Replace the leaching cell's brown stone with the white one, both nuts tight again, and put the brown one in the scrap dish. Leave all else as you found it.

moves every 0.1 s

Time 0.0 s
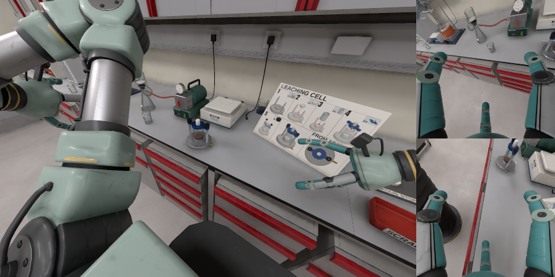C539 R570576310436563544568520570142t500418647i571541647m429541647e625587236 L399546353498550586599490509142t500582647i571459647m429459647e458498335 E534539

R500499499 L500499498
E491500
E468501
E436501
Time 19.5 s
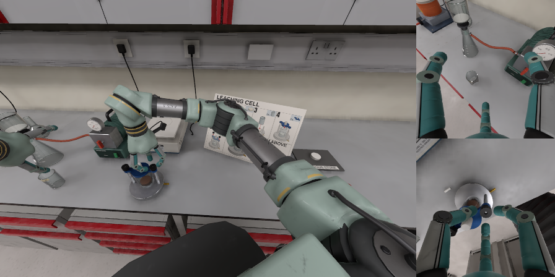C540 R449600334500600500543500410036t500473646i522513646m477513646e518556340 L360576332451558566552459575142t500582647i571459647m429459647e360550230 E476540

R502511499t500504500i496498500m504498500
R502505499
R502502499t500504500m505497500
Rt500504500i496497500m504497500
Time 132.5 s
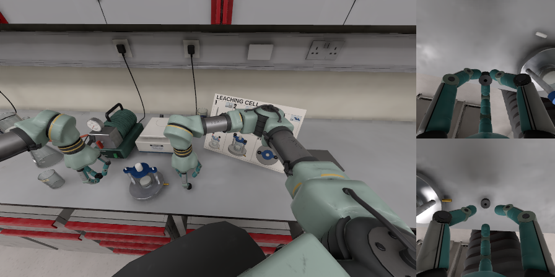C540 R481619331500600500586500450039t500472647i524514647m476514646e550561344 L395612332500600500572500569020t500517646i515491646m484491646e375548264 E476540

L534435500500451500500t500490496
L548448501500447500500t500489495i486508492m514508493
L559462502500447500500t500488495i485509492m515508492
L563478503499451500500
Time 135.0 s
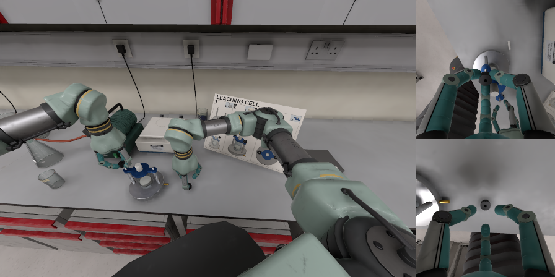C540 R481621331500600500586500450039t500472647i524514647m476514646e550563344 L423598334500600500489500599019t500517646i515491646m484491646e385543275 E476540

L500506499
L500506499
L500506499
L501506499
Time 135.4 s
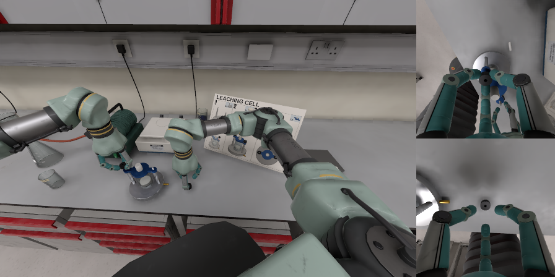C540 R481621331500600500586500450039t500472647i524514647m476514646e550563344 L423600334500600500488500599019t500517646i515491646m484491646e384545275 E476540

L501506499
L501505499
L500504499
hold
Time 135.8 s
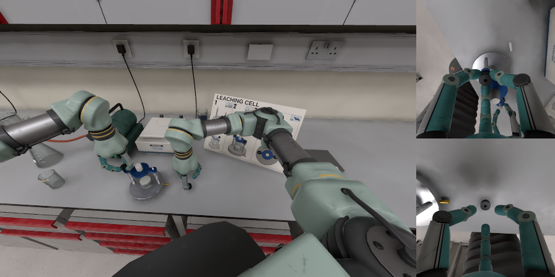C540 R481621331500600500586500450039t500472647i524514647m476514646e550563344 L423603334500600500489500599019t500517646i515491646m484491646e384546275 E476540

hold
L500500499500521500500
L500500499500543500500
L500499498500561500500
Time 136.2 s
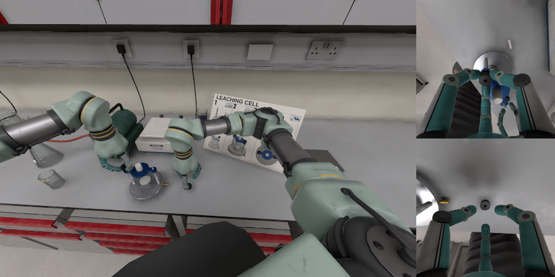C540 R481621331500600500586500450039t500472647i524514647m476514646e550563344 L423603334500600500506500600019t500517646i515491646m483491646e384545275 E476540

L500499498500568500500i486510492m516507492
L500499498500570500500
L500500498500570500500
L500499498500570500500e503493502
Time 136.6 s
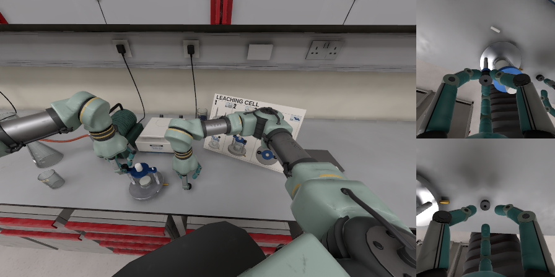C540 R481621331500600500586500450039t500472647i524514647m476514646e550563344 L423603334499600500573500568019t500517646i515491646m484491646e384541274 E476540

L500499498500570500500
L500499498499570500500
L500499498499570500500
L500499498500571500500
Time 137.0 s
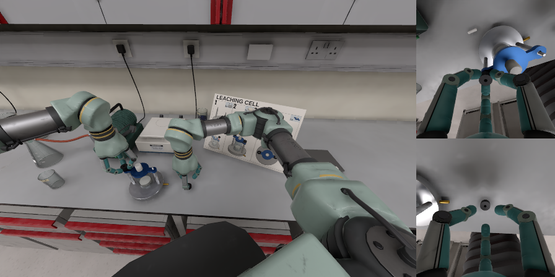C540 R481621331500600500586500450039t500472647i524514647m476514646e550563344 L423603334500600500600500497019t500517646i515491646m484491646e385538274 E476540

L500499498500571500500
L499499498500571500500
L499499498500570500500
L499499499500570500500
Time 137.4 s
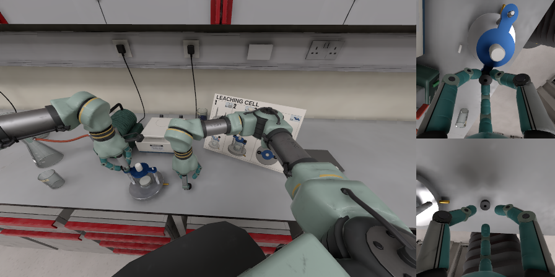C540 R481621331500600500586500450039t500472647i524514647m476514646e550563344 L423603334500600500568500427019t500517646i515492646m485491645e386535274 E476540

L500499499500562500500t500491496i489507495m511506495
L500498499500524500500t500497498i496502498m504502498
L500497499500479500500t500501500i501500500m499500500
L500496499500443500500t500502500i502499500m498499500e500509503
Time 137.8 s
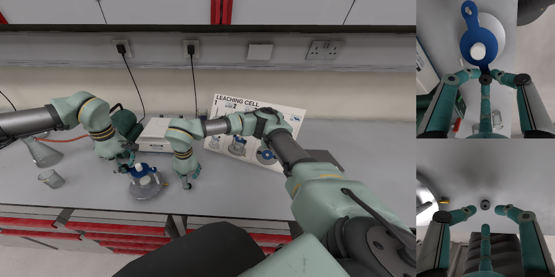C540 R481621331500600500586500450039t500472647i524514647m476514646e550563344 L423603334500600500536500407022t500519646i517491646m484490646e386533274 E476540

L500496499500427500500t500503500i502498500m497499500
L500496498500422500500t500504500i502497500m496498500
L500497498500420500500t500506500i504497500m495498501
L501497498500420500500
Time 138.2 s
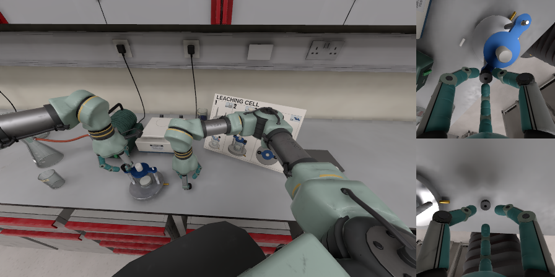C540 R481621331500600500586500450039t500472647i524514647m476514646e550563344 L423602334500600500593500463030t500523647i520489647m480488646e385536274 E476540

L501499498500420500500t500502500i503498500
L501500499500420500500m499499500
L501500499500420500500
L500501499500420500500e500518504
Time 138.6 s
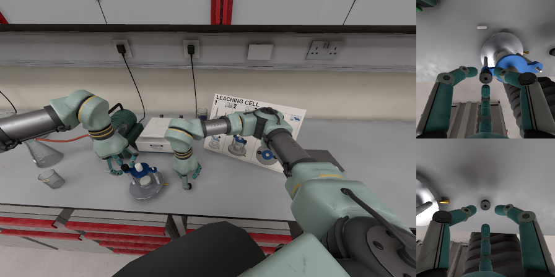C540 R481621331500600500586500450039t500472647i524514647m476514646e550563344 L423602334500600500587500549035t500526647i523487647m478487647e385539274 E476540

L500501499500420501500t500496500i496502500m504502500
L500502499500420501500t500495500
L501501499500424501500t500495500i496502500
L501500498500444500500t500496500i496503500m504502500
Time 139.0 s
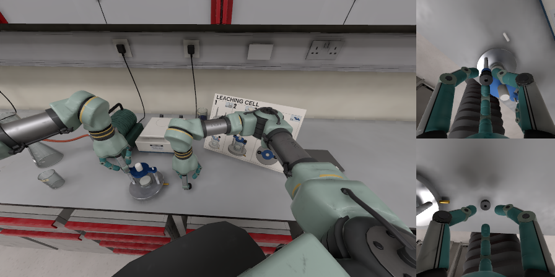C540 R481621331500600500586500450039t500472647i524514647m476514646e550563344 L423603334500600500517501599027t500521647i519489647m481489647e384544275 E476540

L501499499501472500500t500497499i495503498m505503498
L501499498500512500500t500498500i498501500m502501500
L501499499500545500500t500496498i497502498m504503498
L500499499500567500500t500493497i493504496m508505496
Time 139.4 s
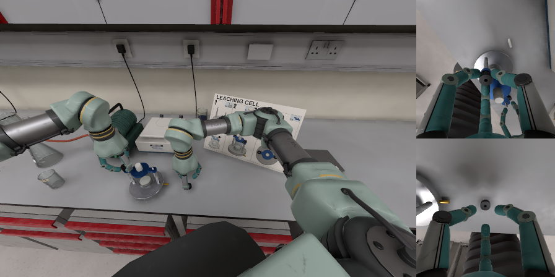C540 R481620331500600500586500450039t500472647i524514647m476514646e550563344 L423603334500600500510500599023t500519647i516490646m483490646e384544275 E476540

L500499499500577500500t500490496i489507494m512507494
L500498498500579500500t500490495i488508494m513506493
L501498498500580500500t500489495i488508494m515507493e502491500
L501498498500580500500t500488494i487509493m515507492
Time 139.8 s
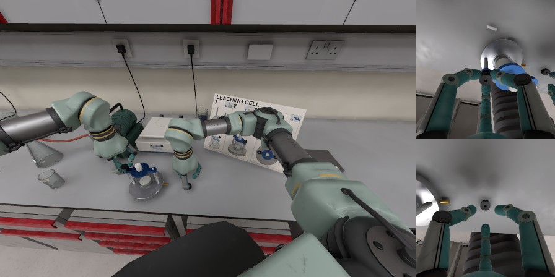C540 R481621331500600500586500450039t500472647i524514647m476514646e550563344 L423603334500600500582500557020t500518646i515491645m484492646e385540274 E476540

L500498498500580500500
L500498498500580500500
L500498498500580500500
L500498498500580500500
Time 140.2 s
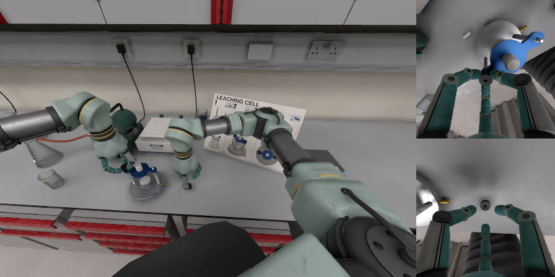C540 R481621331500600500586500450039t500472647i524514647m476514646e550563344 L423603334500600500596500472019t500518646i515491645m485491645e385537274 E476540

L500498498500580500500
L500498498499581500500
L500498499499572500500t500491497i490507495m511505495
L500497499500531500500t500497499i496502498m504502498
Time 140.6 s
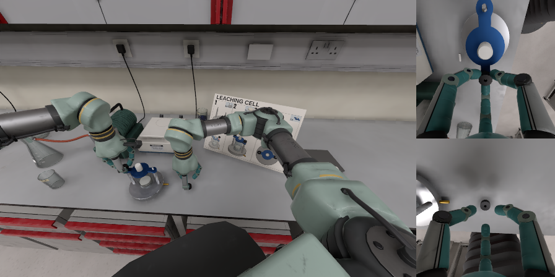C540 R481621331500600500586500450039t500472647i524514647m476514646e550563344 L423603333500600500540500408020t500518646i516491646m485491646e386533274 E476540

L500496499500483500500t500501500i501500500m499500500
L500495498500445500500t500502500i502499500m498499500e499509502
L500495499500427500500t500503500i502498500m497499500
L500496498500421500500t500504500i502498500m496498500
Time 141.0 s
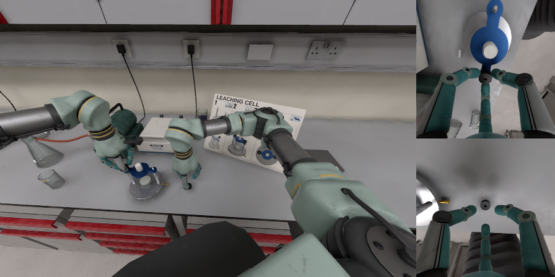C540 R481621331500600500586500450039t500472647i524514647m476514646e550563344 L423602334500600500568500427025t500520646i518490646m483490646e386534274 E476540

R500499499 L500498499500420500500i502498500
L501498499501420500500t500503500i503498500m497498500
L501499499500420500500t500502500
L501500499500420500500t500502500i502499500m498499500
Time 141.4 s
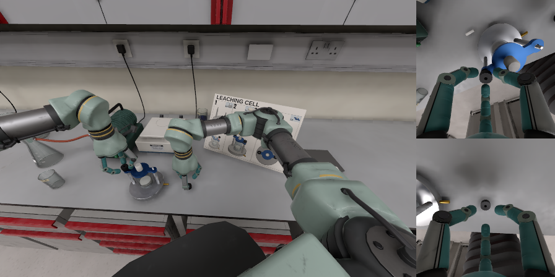C540 R481621331500600500586500450039t500472647i524514647m476514646e550563344 L423602334500600500600500507033t500524646i521488646m479488646e385537274 E476540

L500500498500420500500
L500501498500420501500
L501501498500420501500t500496500i497501500m502502500e499518502
L501502499500420501500i497502500m503502500
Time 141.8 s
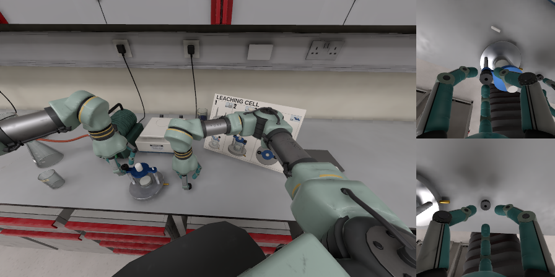C540 R481621331500600500586500450039t500472647i524514647m476514646e550563344 L423602334500600500557500582034t500525646i522488646m478487646e385541274 E476540

L501502499500424500500t500496500i497502500
L500500499500445500500t500496500i497502500m503502500
L500499499501469500500i497502500m503502500
Lm503502500
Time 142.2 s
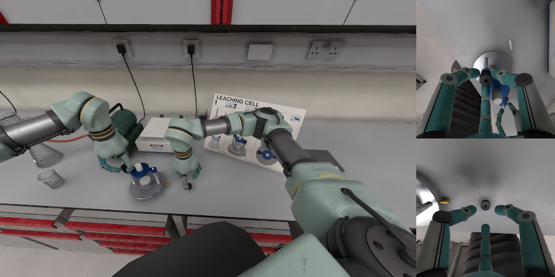C540 R481621331500600500586500450039t500472647i524514647m476514646e550563344 L423603334500600500492500600025t500520647i518490646m482490646e384546275 E476540

Lt500497499i497502499m503501499
L501499499500499500500t500494497i493504496m508504496
Lm507504496
Lt500493497i492504496m508505496
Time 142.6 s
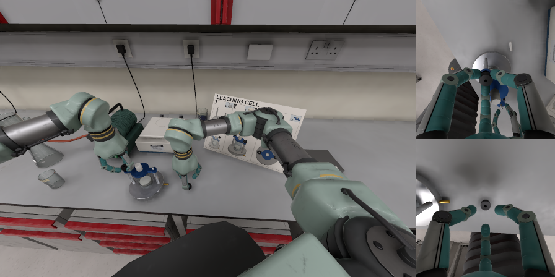C540 R481621331500600500586500450039t500472647i524514647m476514646e550563344 L423603334500600500489500599022t500518646i516491645m483490646e384546275 E476540

L501498498500513500500t500493497i492504496m508506496
L501498498500537500500
L501498498500560500500
L501498499500573500500
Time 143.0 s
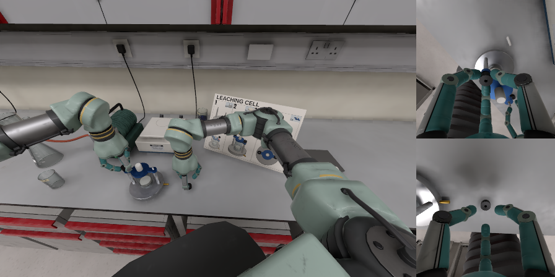C540 R481621331500600500586500450039t500472647i524514647m476514646e550563344 L423603334500600500520500598021t500518646i515491645m483491645e384544274 E476540

L501498498500578500500t500492496i491506495m511505495
L501498498500580500500t500490496i490507495m512506494
L501498498500580500500t500489495i488508494m514507493
L500498498500580500500m513507493e503491501
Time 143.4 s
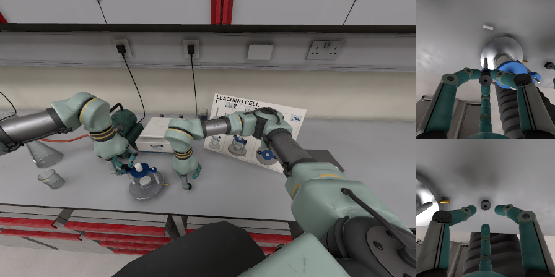C540 R481621331500600500586500450039t500472647i524514647m476514646e550563344 L423603334500600500588500548021t500518646i516491645m484491645e385539274 E476540

L500498498500580500500i487507493
L500498498500580500500
L500498498500580500500
L500498498500580500500
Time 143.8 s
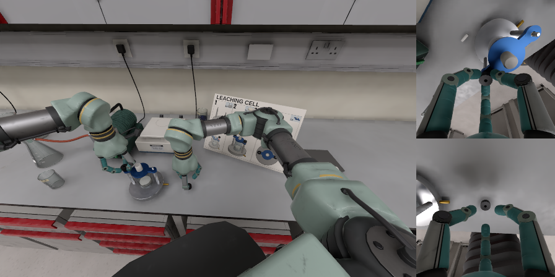C540 R481621331500600500586500450039t500472647i524514647m476514646e550563344 L423603334500600500592500462021t500518646i516491645m484491645e386536274 E476540

L500498498500580500500
L500498498500580500500
L500498498500554500500t500495498i494504497m506504497
L500497498500507500500t500501500i500501500m501500500
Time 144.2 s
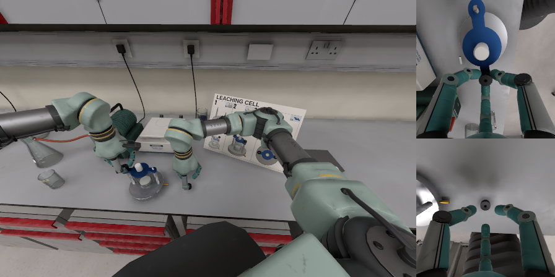C540 R481621331500600500586500450039t500472647i524514647m476514646e550563344 L423603333500600500533500405021t500518646i516491645m484491645e386533274 E476540

L499495499500461500500t500502500i501499500m499499500
L500495499500434500500t500503500i502499500m498499500e499510502
L500495499500423500500t500504500i502498500m497499500
L500497498500421500500i502498500
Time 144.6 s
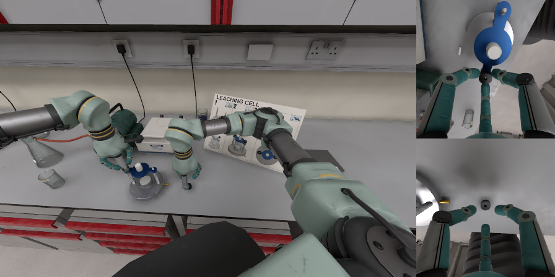C540 R481621331500600500586500450039t500472647i524514647m476514646e550563344 L423602334500600500576500435026t500521646i518490646m482489646e386535274 E476540

L500498499500420500500
L500498499500420500500t500502500i502499500m498499500
L501500499500420500500i502499500
L501500499500420501500t500502501i502499501m498499501
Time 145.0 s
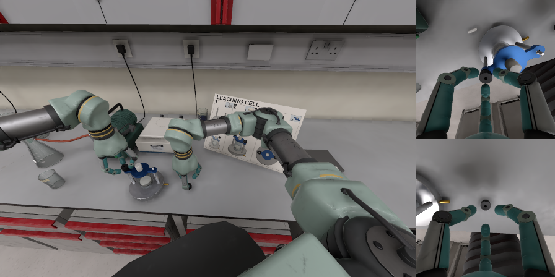C540 R481621331500600500586500450039t500472647i524514647m476514646e550563344 L423602334500600500598500518032t500524646i520488646m480488646e385538274 E476540

L501501498500420501500i502499501m498499501
L500501498500420501500e499517502
L500501498501420500500t500495500i496502500m504502500
L500501499501420500500
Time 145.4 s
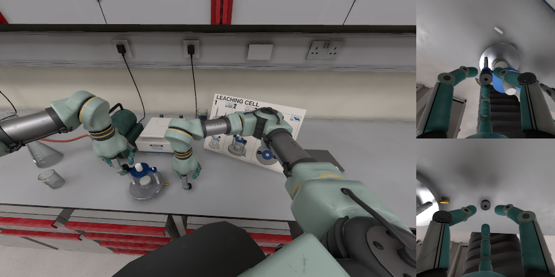C540 R481621331500600500586500450039t500472647i524514647m476514646e550563344 L423602334500600500548500588034t500525647i522488647m479488647e384542274 E476540

L501501499500433500500t500494500i495502500
L501500499500457500500t500499500i499501500m501501500
L501499499500493500500t500495498i494503498m506504498
L501499499500530500500t500491495i489507494m512507494
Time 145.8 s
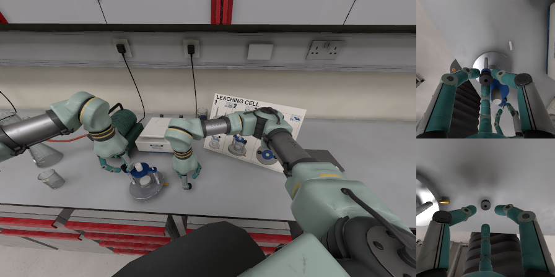C540 R481620331500600500586500450039t500472647i524514647m476514646e550563344 L423603334500600500493500600024t500520647i517490646m482490646e384545275 E476540

L501499499500558500500t500486494i484510491m517510491
L501499499500573500500i486509492m516508492
L501498498500578500500t500490496i488507494m513507494
L500498498500579500500t500489495i487508493m515508492
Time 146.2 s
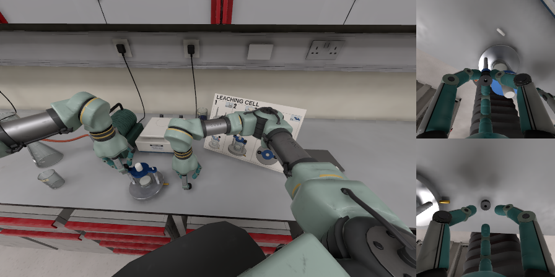C540 R481620331500600500586500450039t500472647i524514647m476514646e550563344 L423603334500600500559500581020t500518646i515491645m484491646e385541274 E476540

L500498498500580500500
L500498498500580500500e503491501
L500498498500580500500
L500498498500580500500
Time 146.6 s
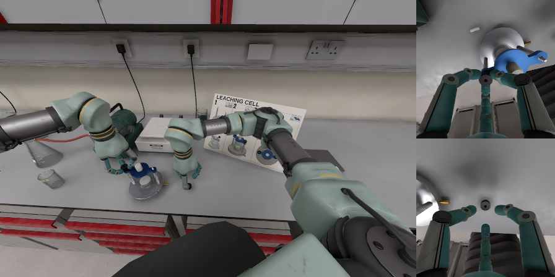C540 R481620331500600500586500450039t500472647i524514647m476514646e550563344 L423603334500600500600500505020t500518646i515491645m484491646e385537274 E476540

L500498498500580500500
L500498498500580500500
L500498498500580500500
L500498498500581500500
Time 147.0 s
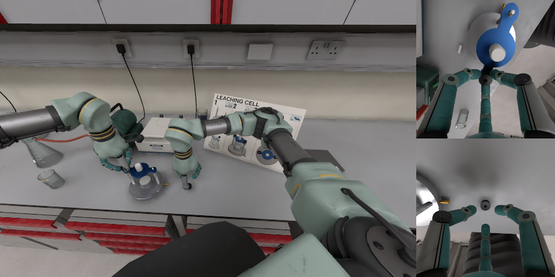C540 R481621331500600500586500450039t500472647i524514647m476514646e550563344 L423603334500600500567500426020t500518646i515491645m485491646e386534274 E476540

L500498498500554500500t500494498i493505497m507504497
L500497499500506500500t500501500i499500500m500501500
L500496499500461500500t500502500i501499500m499499500
L500495499500434500500t500503500i502499500m498499500e499510502
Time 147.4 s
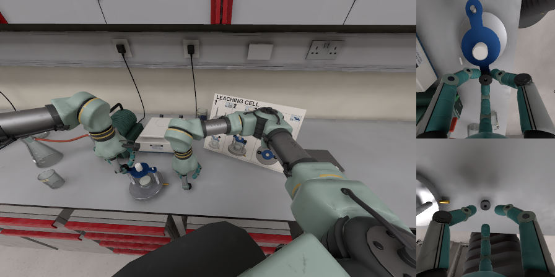C540 R481621331500600500586500450039t500472647i524514647m476514646e550563344 L423603334500600500543500410023t500520646i517491646m484490646e386533274 E476540

L500495498500424500500t500503499i503498499m497499499
L500496498500421500500t500504500i504497500m495498500
L500498499500420500500t500504500
L501498499500420500500t500503501
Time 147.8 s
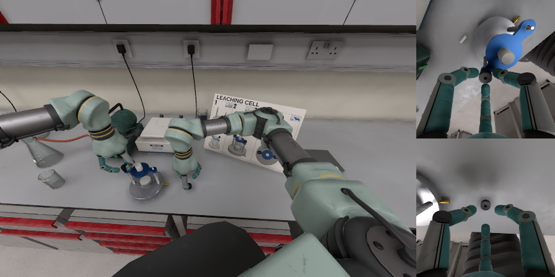C540 R481621331500600500586500450039t500472647i524514647m476514646e550563344 L423602334500600500597500474032t500524646i521488646m479488646e386536274 E476540

L501500499500420500500
L501500499500420500500i501499500
L500501499500420501500t500501500
L500501499500420501500e499517502
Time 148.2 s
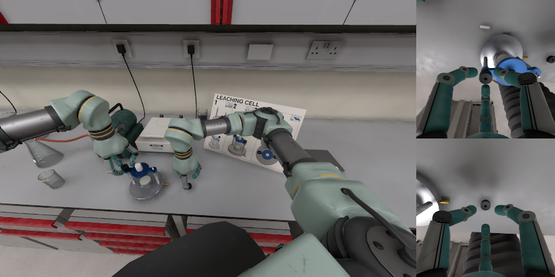C540 R481621331500600500586500450039t500472647i524514647m476514646e550563344 L423602334500600500581500559035t500526647i522487646m478488646e385539274 E476540

L500502498500419501500t500495500i497502500m503502500
L501501498501420500500t500495500
L501501499501433500500t500495500m503502500
L501500499500457500500t500496500i497502500m504502500
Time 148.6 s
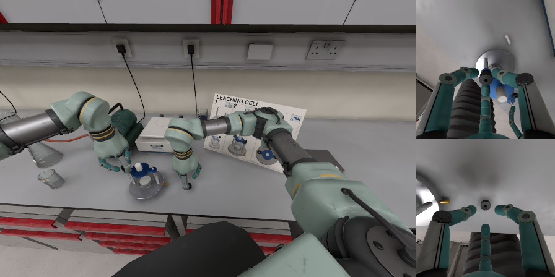C540 R481620331500600500586500450039t500472647i524514647m476514646e550563344 L423603334500600500507500600028t500521647i519489646m481489646e384544274 E476540

Li497502500
Lt500497499i496502499m504502499
Lt500493497i492505496m508505496
Lt500495497i495503497m505504497
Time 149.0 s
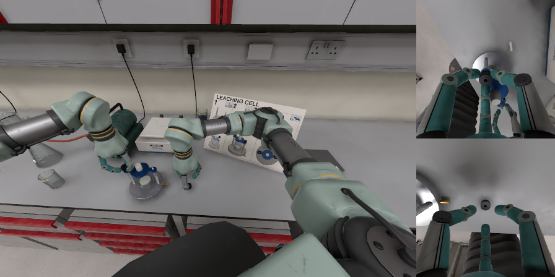C540 R481620331500600500586500450039t500472647i524514647m476514646e550563344 L423603334500600500489500599022t500519646i516490646m483490646e384545275 E476540

L500498498500504500500t500493497i493504496m507505496
L500498498501525500500t500492496i492505496m509506495
L500498498501549500500
L500498499500568500500
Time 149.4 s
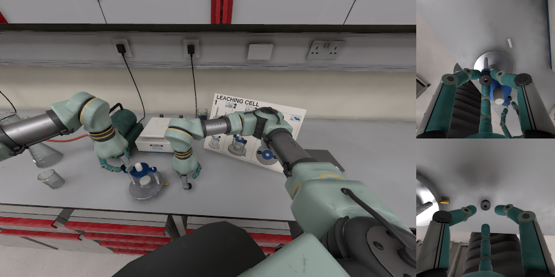C540 R481620331500600500586500450039t500472647i524514647m476514646e550563344 L423603333500600500511500599021t500519646i515490645m483491645e384544274 E476540

L501498499500576500500i494505497m509504496
L501498499500579500500t500491496i492507496m511505495
L501498498500580500500t500490496i491508495m513506494
L500498498500580500500t500489495i489509494m514507493
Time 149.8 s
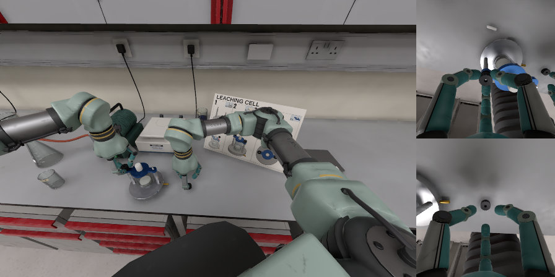C540 R481620331500600500586500450039t500472647i524514647m476514646e550563344 L423603334500600500582500557021t500518646i515490645m484492645e385539274 E476540

L500498498500580500500e503491501
L500498498500580500500m513506493
L500498498500580500500
L500498498500580500500
